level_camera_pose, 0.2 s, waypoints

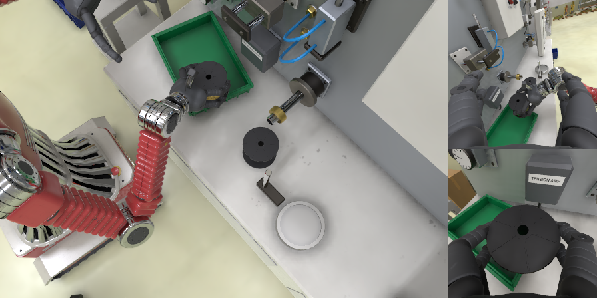R -75 923 488, 44 56 70, 84 0 -54, 82, tips 18 -51 146, 18 47 146, -18 48 146, -18 -44 146. L -219 668 485, 84 27 -46, -53 26 -81, 126, tips 18 74 147, 18 -74 147, -18 -74 147, -18 74 147. Camera 1057, -4 95 30, 100 4 0
R481731372544556570584500446082t500500500i500500500m500500500r500500500 L445667371584527454447526419126t500500500i500500500m500500500r500500500

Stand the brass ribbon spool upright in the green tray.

R477732392541556572587500451067t500524498i500465494m500462493r500534493
